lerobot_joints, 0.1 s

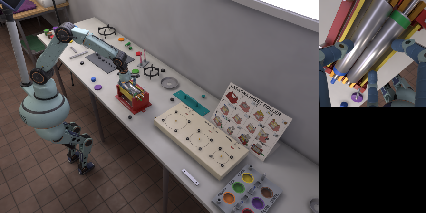R joints 52 27 89 16 51 120, 361 -432 141, 16 -5 -99, -99 1 -16, 69, tips 0 -42 146, 36 21 147, -37 21 147. Torso joints 261. Base. Camera -454 -1532 1250, 52 51 -69, 70 -71 0
{"j1.pos": 52.3, "j2.pos": 27.3, "j3.pos": 89.2, "j4.pos": 15.8, "j5.pos": 51.4, "j6.pos": 119.8, "grip.pos": 48, "thumb_x.pos": 0.0, "thumb_y.pos": -42.2, "thumb_z.pos": 146.3, "index_x.pos": 36.5, "index_y.pos": 21.1, "index_z.pos": 146.8, "middle_x.pos": -37.4, "middle_y.pos": 21.4, "middle_z.pos": 147.4, "t1.pos": 261.0, "forward.pos": 0.0, "left.pos": 0.0, "turn_left.pos": 0.0}

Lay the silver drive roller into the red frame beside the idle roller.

{"j1.pos": 52.4, "j2.pos": 27.0, "j3.pos": 89.1, "j4.pos": 15.8, "j5.pos": 51.6, "j6.pos": 119.9, "grip.pos": 48, "thumb_x.pos": 0.0, "thumb_y.pos": -42.4, "thumb_z.pos": 147.1, "index_x.pos": 36.9, "index_y.pos": 21.5, "index_z.pos": 146.8, "middle_x.pos": -36.4, "middle_y.pos": 21.4, "middle_z.pos": 146.4, "t1.pos": 261.1, "forward.pos": -0.1, "left.pos": 0.2, "turn_left.pos": 0.0}
